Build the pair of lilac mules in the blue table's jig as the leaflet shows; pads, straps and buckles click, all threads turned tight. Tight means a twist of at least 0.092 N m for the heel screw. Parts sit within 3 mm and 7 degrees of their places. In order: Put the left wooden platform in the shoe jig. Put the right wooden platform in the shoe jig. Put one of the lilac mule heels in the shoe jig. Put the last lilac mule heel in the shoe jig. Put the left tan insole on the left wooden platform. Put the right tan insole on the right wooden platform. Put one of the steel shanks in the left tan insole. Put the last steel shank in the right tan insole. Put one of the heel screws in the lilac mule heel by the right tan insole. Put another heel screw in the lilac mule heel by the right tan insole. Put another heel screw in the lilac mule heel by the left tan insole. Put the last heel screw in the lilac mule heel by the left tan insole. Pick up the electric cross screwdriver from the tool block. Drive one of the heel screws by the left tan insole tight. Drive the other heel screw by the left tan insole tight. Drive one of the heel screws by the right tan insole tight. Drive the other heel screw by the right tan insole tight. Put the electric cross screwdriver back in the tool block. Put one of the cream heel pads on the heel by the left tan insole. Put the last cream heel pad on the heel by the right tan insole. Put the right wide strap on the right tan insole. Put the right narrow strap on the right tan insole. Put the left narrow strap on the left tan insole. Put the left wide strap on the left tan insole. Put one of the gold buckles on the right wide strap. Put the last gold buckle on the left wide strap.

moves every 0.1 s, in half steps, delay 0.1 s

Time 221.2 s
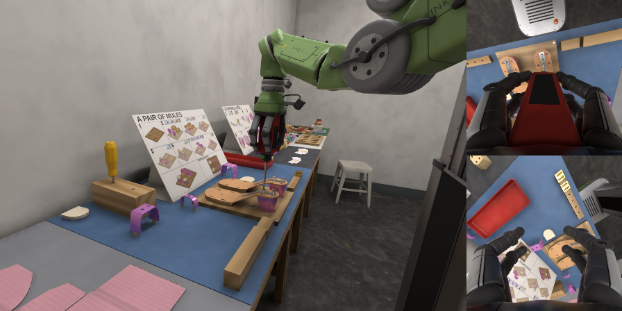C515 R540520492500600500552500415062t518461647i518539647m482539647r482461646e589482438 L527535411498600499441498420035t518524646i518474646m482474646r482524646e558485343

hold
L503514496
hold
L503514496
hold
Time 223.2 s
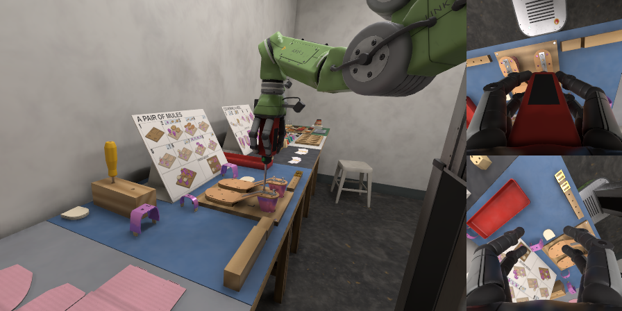C515 R540520492500600500552500415062t518461647i518539647m482539647r482461646e589482438 L527536411499600499442499419035t519524646i518473646m482475646r482524646e558486342

L502516495
hold
hold
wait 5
L503512496500492500500
L503508496500478500500e502512499
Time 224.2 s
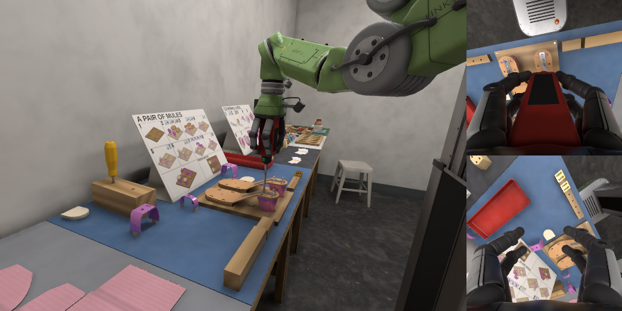C515 R540520492500600500552500415062t518461647i518539647m482539647r482461646e589482438 L527536411499600500443499418035t519524646i518473646m482475646r482525646e558486342

Re500500500 L503504496500478500500e500516500
L504500498500484500500
L504490498
L505480496
L514472491
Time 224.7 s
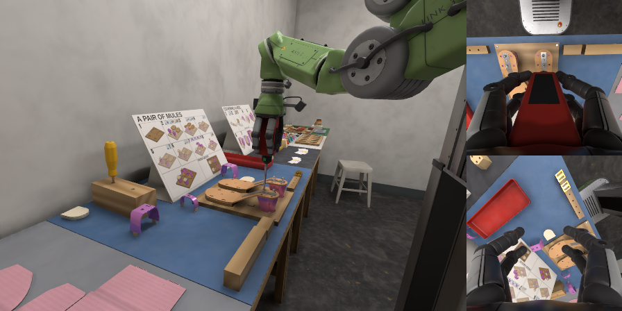C515 R539520492500600499552500415062t518461647i518539647m482539647r482461646e589482438 L527535411499600499455499411035t519524646i518473646m482475646r482524646e558487342

L525470486499500498500
L533472485
L531476486
L522490490
L512500492
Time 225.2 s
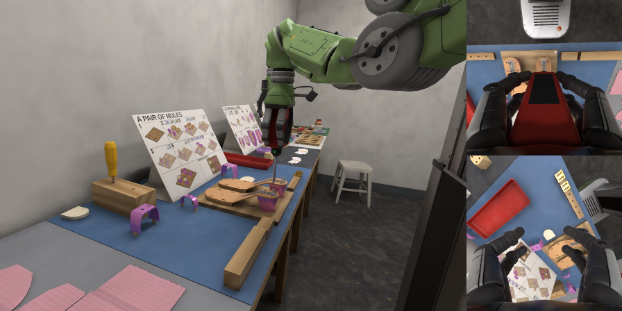C515 R540520492500600500552500415062t518461647i518539647m482539647r482461646e589482438 L533529408499600499455499411035t519524646i518473646m482475646r482524646e560484339

hold
hold
hold
hold
hold
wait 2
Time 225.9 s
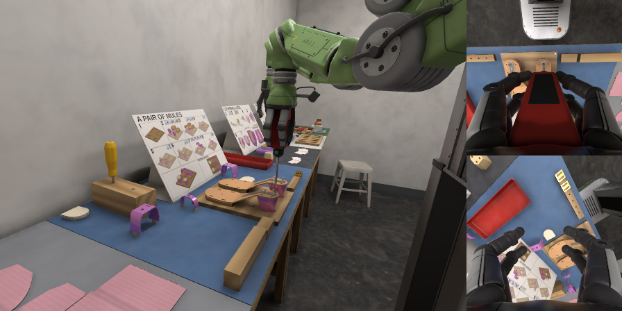C515 R540520492500600500552500415062t518461647i518539647m482539647r482461646e589482438 L534530408500600499455499411035t519524646i518473646m482475646r482524646e561484338

hold
hold
L500498500
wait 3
L501504497
L500514500499500503500t499462479i501553466m501551468r501449466
L500520500
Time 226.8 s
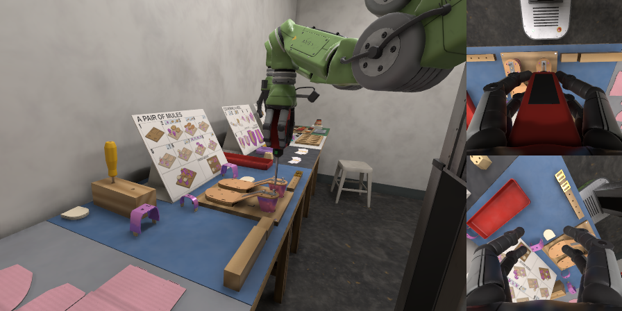C515 R540520492500600500552500415062t518461647i518539647m482539647r482461646e589482438 L533530408500600499455499411035t519524646i518473646m482475646r482524646e561484339

L499520498501500502500
L501520497i501553466m501551468r501449466
L501524497i501553466m501551468r501449466
Li501553466m501550468r501449466
L500522496
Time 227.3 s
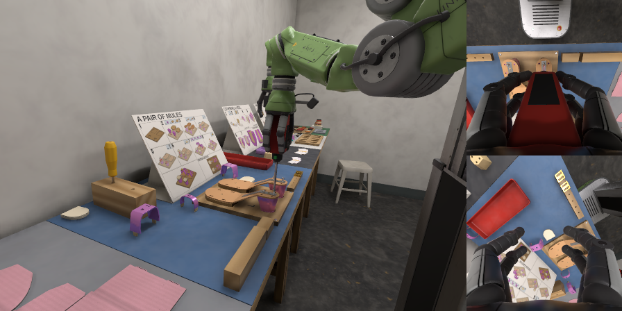C515 R540520492500600500552500415062t518461647i518539647m482539647r482461646e589482438 L533534409498600499455498411035t519524646i518474646m482475646r482524646e561486339

L498518496
L499516498
L501514497
hold
hold
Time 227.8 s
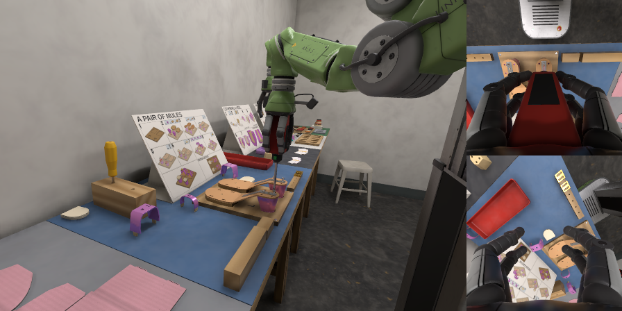C515 R540520492500600500552500415062t518461647i518539647m482539647r482461646e589482438 L533534409499600498455498411035t519524646i518474646m482475646r482524646e560486339

hold
hold
L500512496
L500512496
L501512497
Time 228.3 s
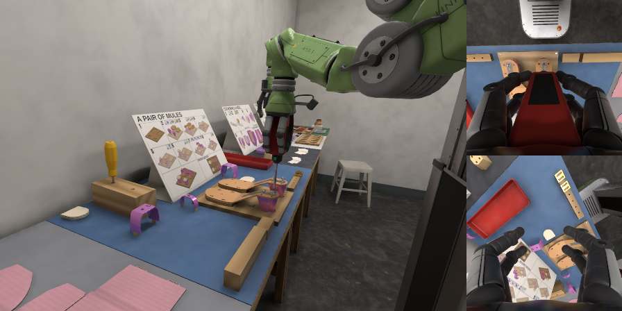C515 R540520492500600500552500415062t518461647i518539647m482539647r482461646e589482438 L533535409499600498455498411035t519524646i518474646m482475646r482524646e561487339

L501514497
hold
hold
hold
L501514497
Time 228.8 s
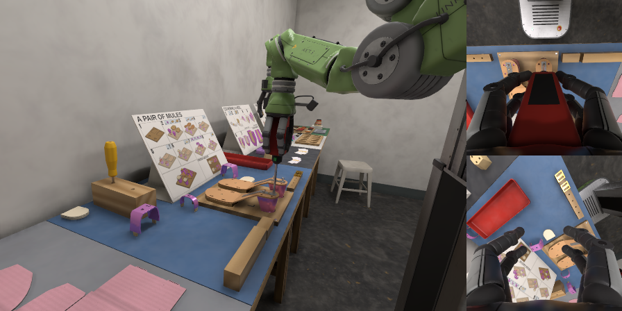C515 R540520492500600500552500415062t518461647i518539647m482539647r482461646e589482438 L533535409499600499455498411035t519524646i518474646m482475646r482524646e561487339

hold
hold
L500512496
L500512496
hold
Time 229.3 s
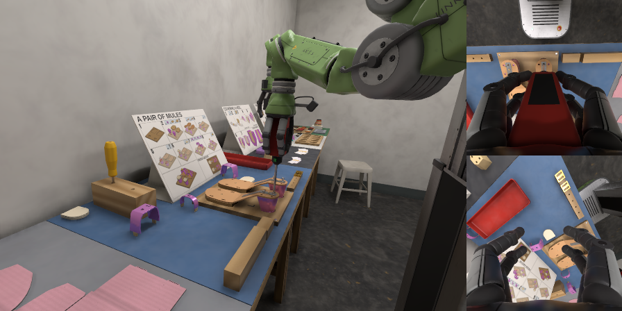C515 R540520492500600500552500415062t518461647i518539647m482539647r482461646e589482438 L533536409498600499455498411035t519524646i518474646m482475646r482524646e561487339

L501512497
L501512497
L500514496
hold
hold
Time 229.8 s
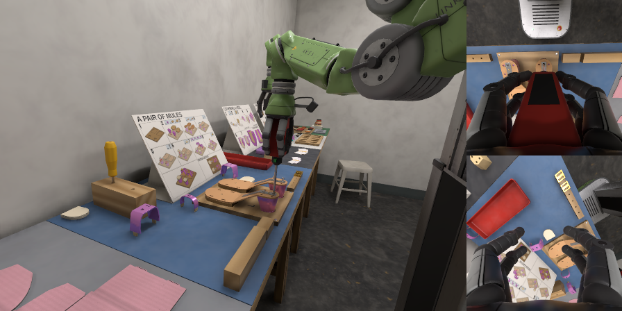C515 R540520492500600500552500415062t518461647i518539647m482539647r482461646e589482438 L533536409499600499455498411035t519524646i518474646m482475646r482524646e561487339

hold
L501512497
hold
hold
hold
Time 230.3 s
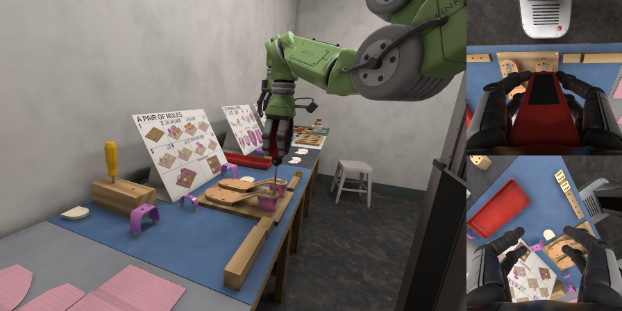C515 R540520492500600500552500415062t518461647i518539647m482539647r482461646e589482438 L533536409498600499456498410035t520524646i518473646m482475646r482524646e561488339

hold
L499514498
hold
hold
L498512496
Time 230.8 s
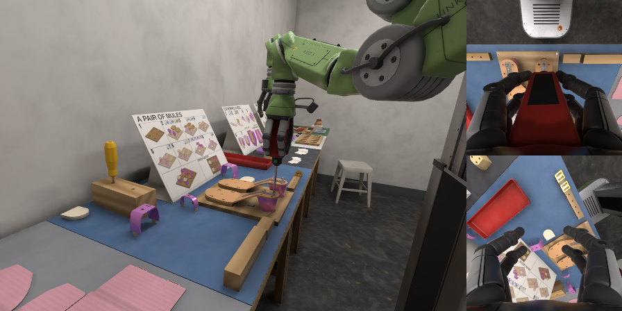C515 R540520492499600500552500415062t518461647i518539647m482539647r482461646e589482438 L533536409498600499457498410035t520524645i518473646m482475646r482524646e561488339

hold
hold
L501514497
hold
hold
hold
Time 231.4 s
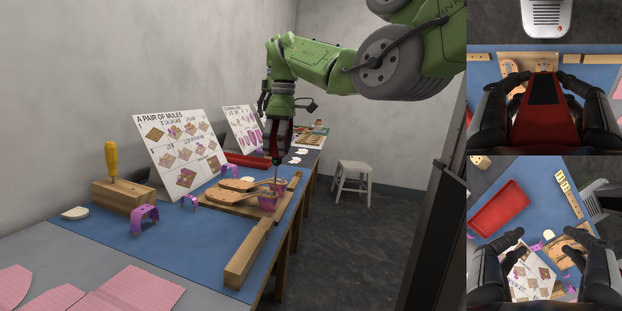C515 R540520492500600500552500415062t518461647i518539647m482539647r482461646e589482438 L533536409498600499457498410035t520524645i518473646m482475646r482524646e561487339

L501510497500490500500
Re500498500 L501508497501478502500e501514497
L501504497501476502500e501516497
L501500497501484502500
L501492497500492500500
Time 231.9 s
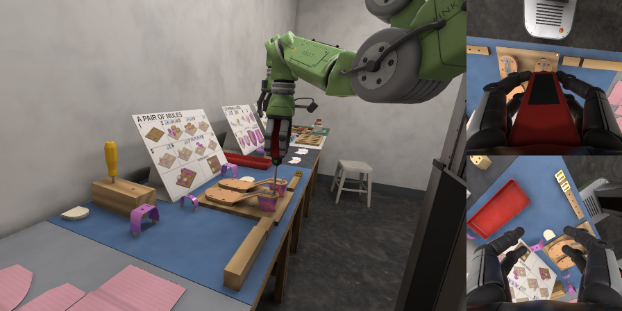C515 R540520492500600500552500415062t518461647i518539647m482539647r482461646e589482438 L533536409498600498468498405035t520524646i518474646m482475646r482524646e561489339

L503484501
L505478520503498501500
L510480541
L514480564
L517480580
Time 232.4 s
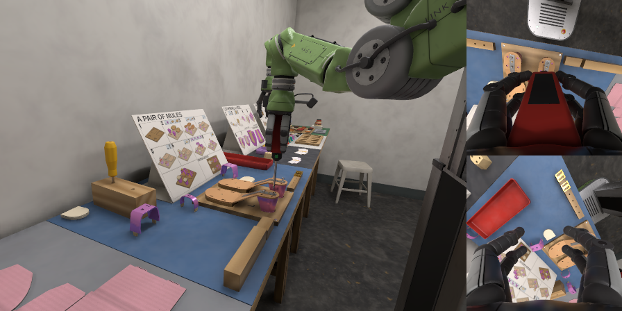C515 R539520492500600500552500415062t518461647i518539647m482539647r482461646e589482438 L534533413498600499472498404035t520524646i518473646m482475646r482524646e560487342

L518480582
L517482574
L514486559
L512492545
L506498528
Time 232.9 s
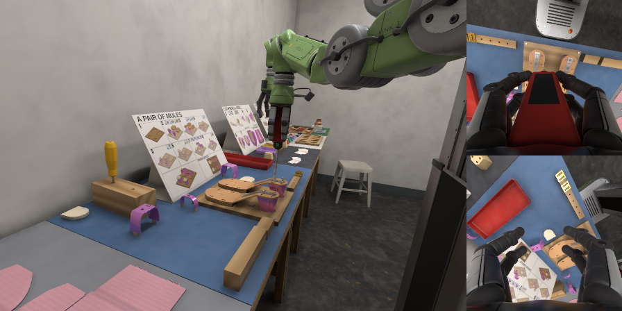C515 R539520492500600500552500415062t518461647i518539647m482539647r482461646e589482438 L538530432498600498472498404035t520524646i518473646m482475646r482524646e557482360

L505502515
L503502505
hold
hold
hold
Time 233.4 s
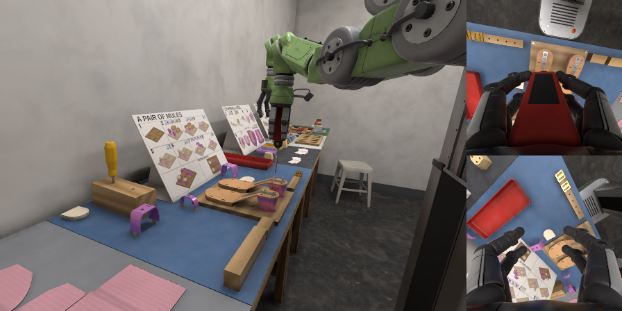C515 R540520492500600500552500415062t518461647i518539647m482539647r482461646e589482438 L539530437498600499472498404035t520524646i518473646m482475646r482524646e556482364

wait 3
L501504497
L498514496
L496524495
L496526497
L501524497
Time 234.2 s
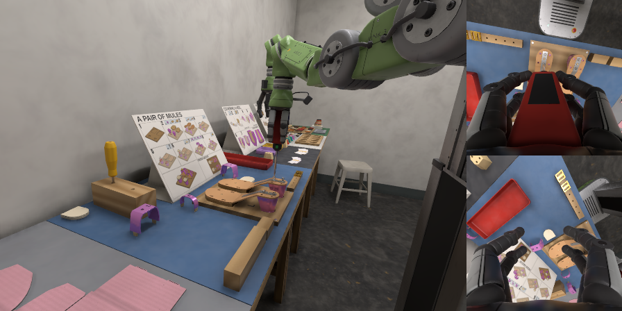C515 R540520492500600499552500415062t518461647i518539647m482539647r482461646e589482438 L538533437498600499472498404035t520524646i518473646m482475646r482524646e556483363

L502524495
L502522495
L503518496499500498500
hold
L503516496
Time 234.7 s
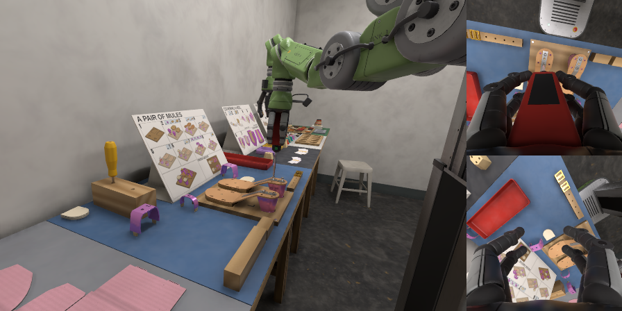C515 R540520492500600500552500415062t518461647i518539647m482539647r482461646e589482438 L538534437498600500472499404035t520524646i518474646m482475646r482524646e556484364

hold
hold
hold
hold
hold
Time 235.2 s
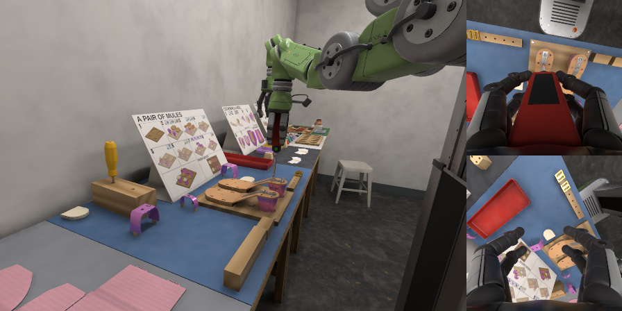C515 R540520492500600500552500415062t518461647i518539647m482539647r482461646e589482438 L538534437498600499472499404035t520524646i518474646m482475646r482524646e556484364

L502514495
L502514495
hold
L503514496
L503514496
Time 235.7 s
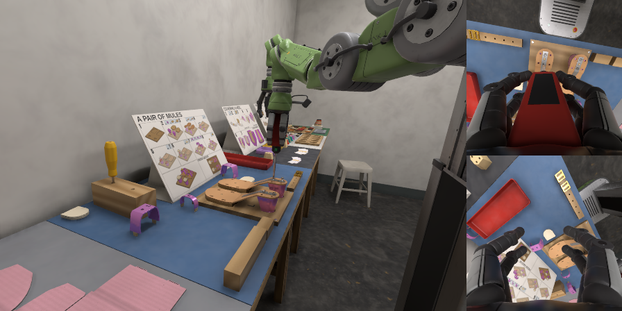C515 R540520492500600500552500415062t518461647i518539647m482539647r482461646e589482438 L538535437498600499472499404035t520524646i518474646m482475646r482524646e556484363

hold
L502516495
hold
hold
hold
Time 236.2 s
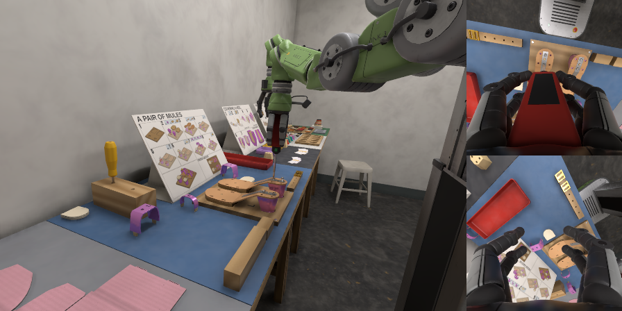C515 R540520492500600500552500415062t518461647i518539647m482539647r482461646e589482438 L538535437498600499472499404035t520524646i518474646m482475646r482524646e556484364

L503514496
L503514496
hold
L502516495
hold
